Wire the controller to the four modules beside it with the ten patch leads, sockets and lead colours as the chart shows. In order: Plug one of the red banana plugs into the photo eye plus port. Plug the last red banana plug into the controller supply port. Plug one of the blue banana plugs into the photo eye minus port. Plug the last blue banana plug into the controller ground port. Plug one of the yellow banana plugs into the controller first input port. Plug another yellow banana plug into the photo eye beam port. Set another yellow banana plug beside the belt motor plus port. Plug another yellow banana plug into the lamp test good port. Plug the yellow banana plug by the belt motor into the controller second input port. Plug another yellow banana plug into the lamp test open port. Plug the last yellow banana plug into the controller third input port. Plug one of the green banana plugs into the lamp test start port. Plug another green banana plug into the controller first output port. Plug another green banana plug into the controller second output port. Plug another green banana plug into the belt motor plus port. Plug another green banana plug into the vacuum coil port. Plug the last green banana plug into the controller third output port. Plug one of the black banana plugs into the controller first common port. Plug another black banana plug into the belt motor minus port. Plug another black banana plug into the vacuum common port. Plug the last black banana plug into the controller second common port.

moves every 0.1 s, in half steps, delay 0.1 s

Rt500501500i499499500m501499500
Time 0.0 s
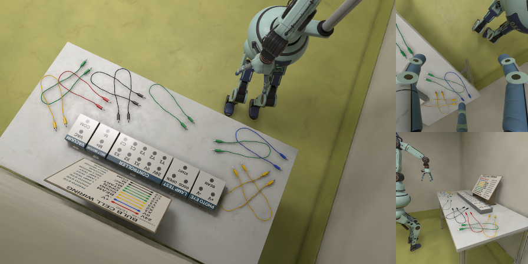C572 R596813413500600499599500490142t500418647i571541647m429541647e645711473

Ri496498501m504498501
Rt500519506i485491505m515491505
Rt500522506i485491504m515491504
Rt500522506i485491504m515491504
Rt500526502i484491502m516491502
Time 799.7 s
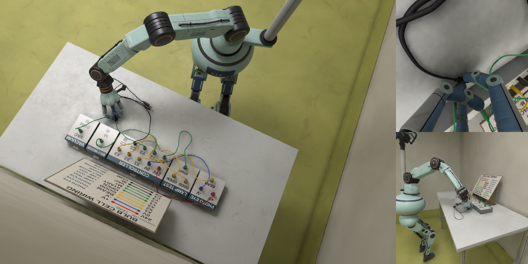C572 R439878385519583447526444421020t500528602i510504642m487507643e490770435

hold
Ri488498493
Rt500500497
hold
hold
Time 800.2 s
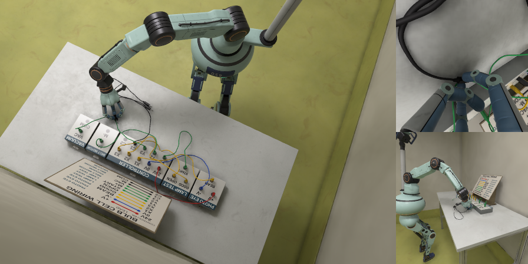C572 R439878385519583447526444421019t500528601i510503641m487506643e490770435

R500488500
R499470501
R499456501t500500501
R500454500
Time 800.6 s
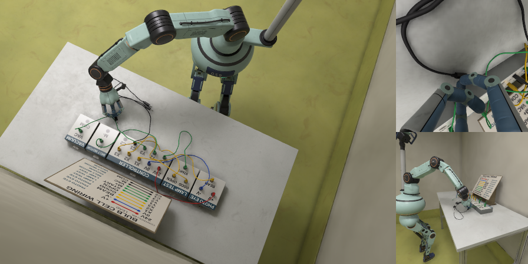C572 R439874385519583447526444421011t500528599i504501638m493502639e491768435

R500470500t500500502
R500490500t500500502
Rt500500501
Rt500499498
Rt500499497i500501503m498504504
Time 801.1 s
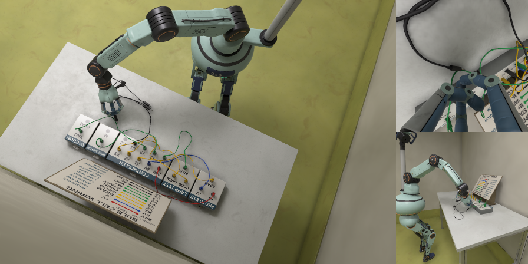C572 R439869385519583447526444421011t500528602i504501637m493501639e493763436

Ri512508507m489509507
Ri512508507m488509506
Ri512508506m491506504
Rt500501501i507505503
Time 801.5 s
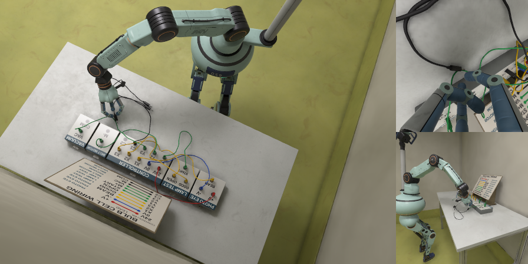C572 R439869385519583447526444421028t500527599i516509645m482510646e493764436

hold
Rt500501502
Rt500500502i501500500
Rt500500502
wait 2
R499524501500494500500
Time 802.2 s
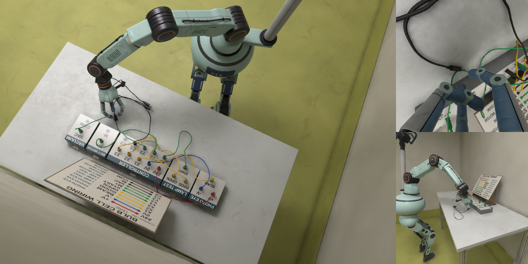C572 R439869385519583447526444421033t500528602i520511646m481511647e493764436

R494548503500490500500
R494550503500492500500
R496536501
R499518501
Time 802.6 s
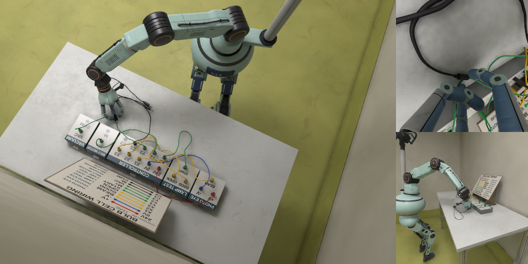C572 R438877386522583449530444423033t500528602i520511646m481511647e490770436

R500506500
Rm499500500
hold
Ri494496501
Ri487492493
Ri491495496m507495500
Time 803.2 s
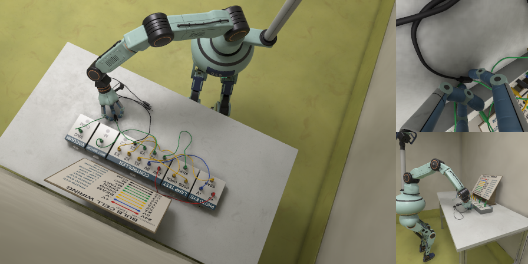C572 R438879386521583448530444423033t500528602i519511647m481512646e489772436

Ri494496499m513492494
Ri490494495m502498499
Ri488493492m506495501
Ri488493492m513492493
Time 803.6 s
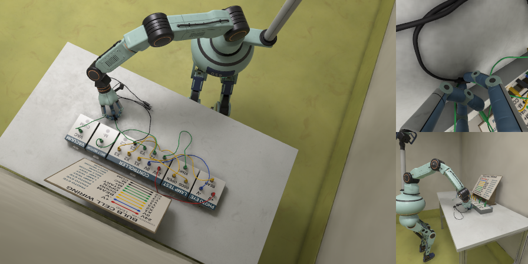C572 R438879386521583448530444423022t500528602i510506644m486509645e489772436

Rm513492492
Rt500500499i490499495m512492491
Ri490501496m511494493
hold
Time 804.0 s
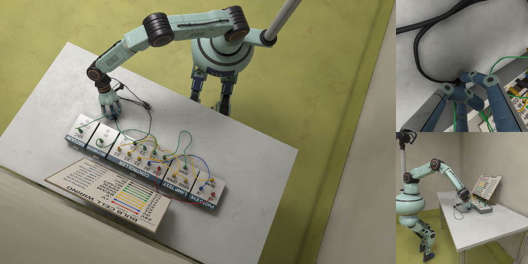C572 R438878386521583448530444423018t500528602i508500641m486507645e489772436

Ri491502497m511494494
Rt500500501
R500502500
R500488500t500499498i491502497
R500470500
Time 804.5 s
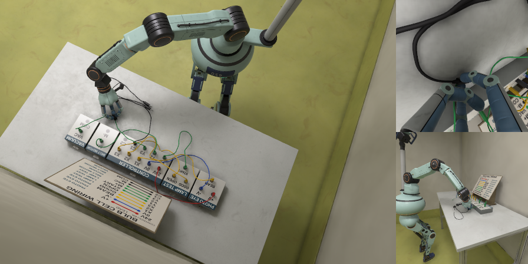C572 R438878386522583449530444423018t500528602i508500641m486506644e489772436

R500456500
R500454500t500500499
R500470500m511496495
hold
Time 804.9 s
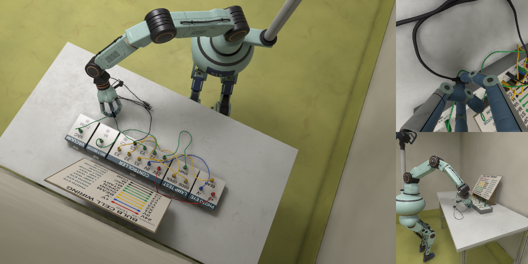C572 R438869386521583448530444423017t500527599i508501642m486505644e492766436

Rt500500501i490501496m510497495
R500500500t500501502
R500498500500502500500
R500494500500514492500
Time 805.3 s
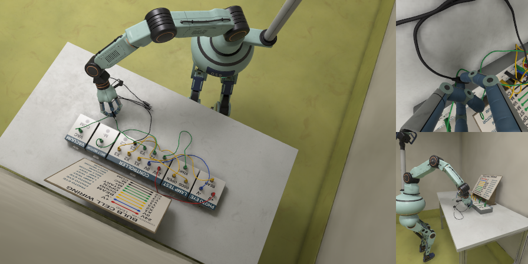C572 R438869386521583448530444423018t500528601i508501642m486505644e492766436

R501492501501526484500
R504490501501532482500
R503488500500532480500
R503488500501532479500
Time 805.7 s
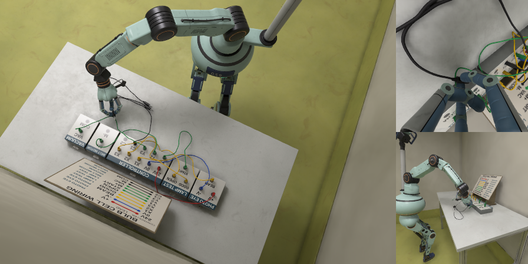C572 R438867386520581445508442419018t500529601i508501642m486505644e492764437

R503492500501530479500
R503492500501530479500
R501490501500532477500
R501490501500530477500
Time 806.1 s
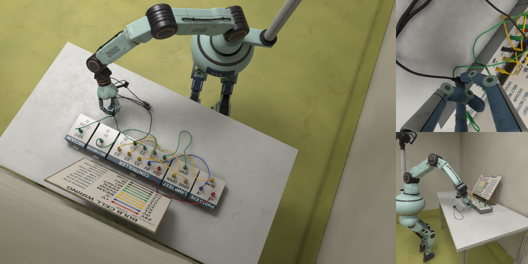C572 R439865385520578441479444420018t500529601i508501642m486505644e492763438

R503490500501530479500
R503490500501530479500
R503490500500530477500
R503492503500530477500
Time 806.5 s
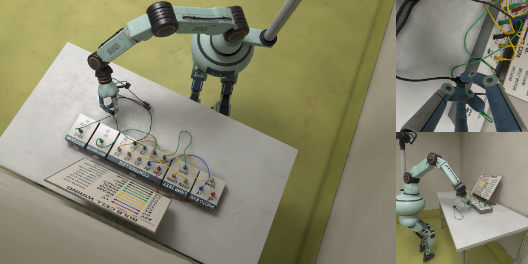C572 R439862385518575436452450428018t500528601i508501642m486505644e493761439

R501492501500530477500
R503492500498528476500
R503492500498528476500
R501492501500528477500
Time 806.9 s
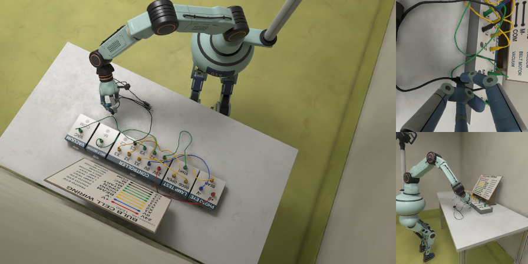C572 R440860386517571431427462443018t500529601i508501642m486505644e493759441

R501490501501530476500
R503490500500528475500
R503492500498528476500
R500492500498528476500
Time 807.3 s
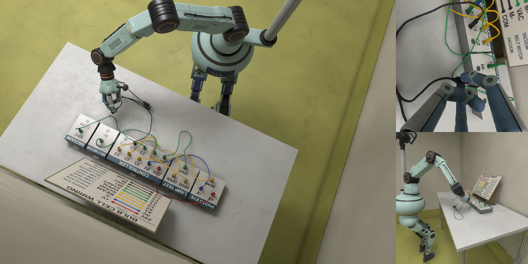C572 R440858386515568428412476459018t500528601i508501642m486505644e494758441

R500492500500528475500
R501492501498528473500
R503492500497526475500
R503492500498526476500
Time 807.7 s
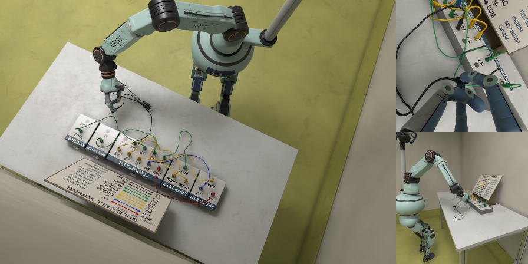C572 R440856386512565425402494479018t500529601i508501642m486505644e494756442

R500492500500526475500
R500492500498526473500
R500492500498528473500
R501492501498526473500
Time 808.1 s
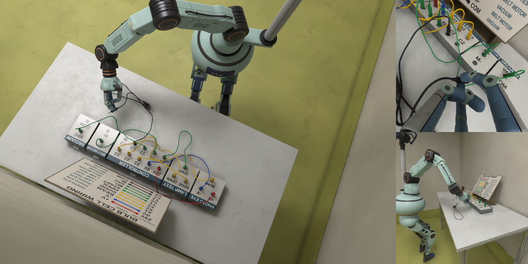C572 R440855385509562422401513499018t500529601i508501642m486505644e495755443

R501492501497526475500
R500492500495526473500
R500490500497526472500
R500492500497526472500
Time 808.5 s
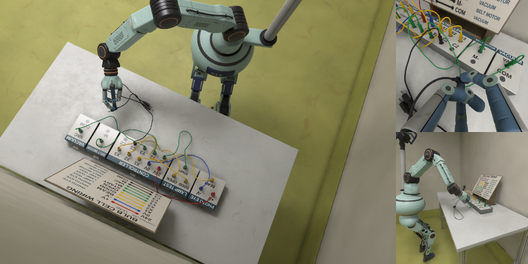C572 R440853385506558419408534518018t500528601i508501642m486505644e496754444

R500492500495524473500
R497490500495524473500
R497492500497524472500
R497492500497524472500
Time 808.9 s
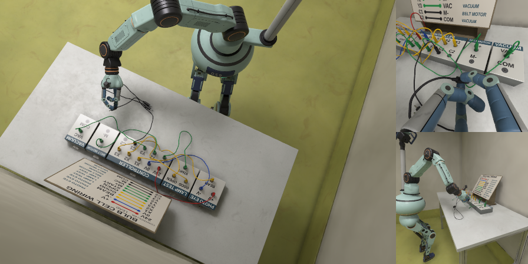C572 R440850385502555416424555534018t500529601i508501642m486505644e496752444

R497492500495524473500
R497492500495526473500
R494494500494524472500
R493494499494524472500
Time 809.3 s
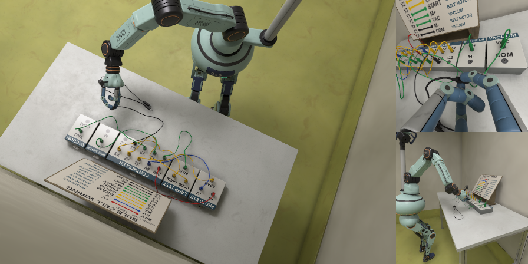C572 R439849385498552415442569544018t500528601i508501642m486505644e497751445

R491494497494524472500
R493494496493522473500
R491496497493522473500
R493498496493522470500
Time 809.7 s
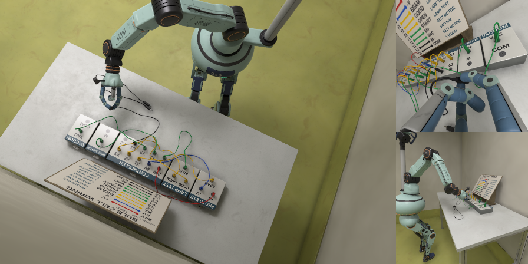C572 R437847385493548413470583548018t500529601i508501642m486505644e497751445

R493498493493522470500
R494502492493522470500
R497504492493522470500
R498506490491520469500
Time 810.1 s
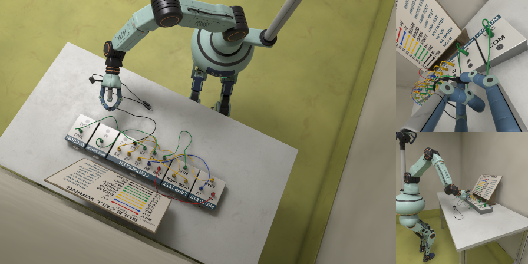C572 R435847383489545411498589545018t500529601i508501642m486505644e497752444

R498508487491516472500
R497514477494508483500
R495520468499498496500
R498516476
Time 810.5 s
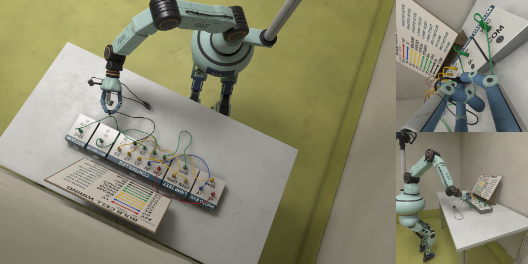C572 R435850379489542410513590541018t500528601i508501642m486505644e495755443

R500506492
hold
hold
R493504476
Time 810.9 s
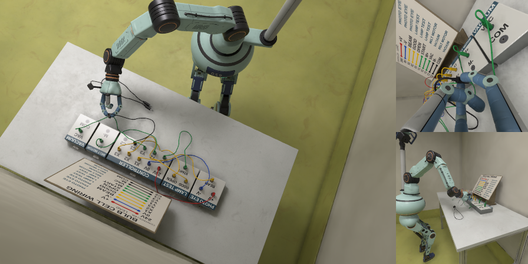C572 R435851377490543410512590541018t500529601i508501642m486505644e495757441

R488508452500502497500
R488516446
R488518452500502497500
R493522468
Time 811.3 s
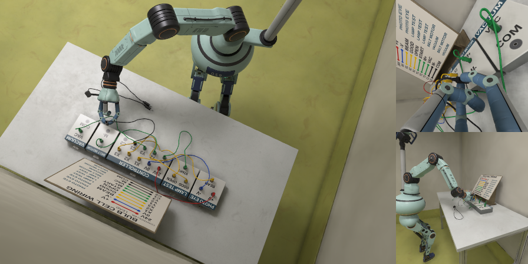C572 R432853368490543410514590541018t500528601i508501642m486505644e494760437

R496522482501502499500
R497514492
hold
hold
